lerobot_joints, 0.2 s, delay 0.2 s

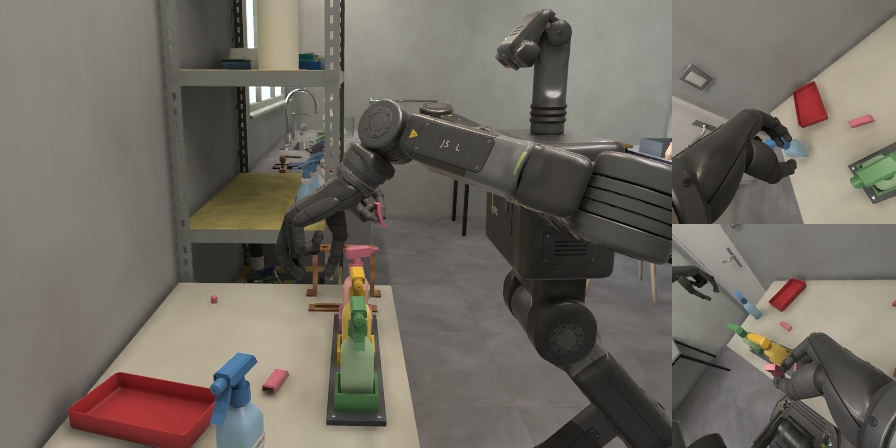R joints 124 69 -124 130 129 -34 43, 314 -102 261, -48 71 -52, 88 37 -31, 0, tips 17 38 124, 17 55 125, 6 45 62, -10 43 56, -22 42 51. L joints 137 76 -117 121 81 -73 47, 424 325 294, 0 1 -100, -100 0 0, 27, tips 15 -26 125, 24 -68 126, 6 -68 125, -10 -41 66, -21 -39 59. Torso joints 294. Base. Camera 371 1081 564, 3 -96 -26, -100 -3 0
{"right_j1.pos": 124.0, "right_j2.pos": 68.9, "right_j3.pos": -124.0, "right_j4.pos": 129.7, "right_j5.pos": 129.4, "right_j6.pos": -34.0, "right_j7.pos": 42.8, "right_grip.pos": 0, "right_thumb_x.pos": 16.9, "right_thumb_y.pos": 38.5, "right_thumb_z.pos": 124.1, "right_index_x.pos": 16.6, "right_index_y.pos": 55.1, "right_index_z.pos": 125.4, "right_middle_x.pos": 6.4, "right_middle_y.pos": 45.4, "right_middle_z.pos": 62.4, "right_ring_x.pos": -10.0, "right_ring_y.pos": 42.8, "right_ring_z.pos": 56.1, "right_little_x.pos": -21.9, "right_little_y.pos": 41.9, "right_little_z.pos": 50.8, "left_j1.pos": 136.9, "left_j2.pos": 75.9, "left_j3.pos": -117.0, "left_j4.pos": 121.5, "left_j5.pos": 80.7, "left_j6.pos": -72.6, "left_j7.pos": 46.6, "left_grip.pos": 28, "left_thumb_x.pos": 14.6, "left_thumb_y.pos": -26.2, "left_thumb_z.pos": 124.6, "left_index_x.pos": 24.2, "left_index_y.pos": -67.8, "left_index_z.pos": 125.8, "left_middle_x.pos": 6.3, "left_middle_y.pos": -68.1, "left_middle_z.pos": 125.2, "left_ring_x.pos": -9.8, "left_ring_y.pos": -40.6, "left_ring_z.pos": 66.0, "left_little_x.pos": -21.1, "left_little_y.pos": -38.7, "left_little_z.pos": 59.1, "t1.pos": 293.8, "forward.pos": 0.0, "left.pos": 0.0, "turn_left.pos": 0.0}

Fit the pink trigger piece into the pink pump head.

{"right_j1.pos": 123.8, "right_j2.pos": 68.2, "right_j3.pos": -123.9, "right_j4.pos": 129.3, "right_j5.pos": 129.5, "right_j6.pos": -33.8, "right_j7.pos": 42.9, "right_grip.pos": 0, "right_thumb_x.pos": 15.9, "right_thumb_y.pos": 42.5, "right_thumb_z.pos": 123.1, "right_index_x.pos": 16.6, "right_index_y.pos": 51.1, "right_index_z.pos": 124.4, "right_middle_x.pos": 6.3, "right_middle_y.pos": 44.4, "right_middle_z.pos": 65.4, "right_ring_x.pos": -10.0, "right_ring_y.pos": 41.8, "right_ring_z.pos": 58.1, "right_little_x.pos": -20.9, "right_little_y.pos": 40.9, "right_little_z.pos": 52.8, "left_j1.pos": 136.6, "left_j2.pos": 75.9, "left_j3.pos": -117.2, "left_j4.pos": 120.9, "left_j5.pos": 80.8, "left_j6.pos": -72.2, "left_j7.pos": 46.2, "left_grip.pos": 28, "left_thumb_x.pos": 14.6, "left_thumb_y.pos": -25.5, "left_thumb_z.pos": 124.6, "left_index_x.pos": 24.2, "left_index_y.pos": -68.2, "left_index_z.pos": 125.6, "left_middle_x.pos": 5.8, "left_middle_y.pos": -68.0, "left_middle_z.pos": 125.6, "left_ring_x.pos": -9.8, "left_ring_y.pos": -40.5, "left_ring_z.pos": 65.8, "left_little_x.pos": -20.7, "left_little_y.pos": -38.8, "left_little_z.pos": 58.9, "t1.pos": 293.8, "forward.pos": -18.6, "left.pos": -17.6, "turn_left.pos": 0.0}
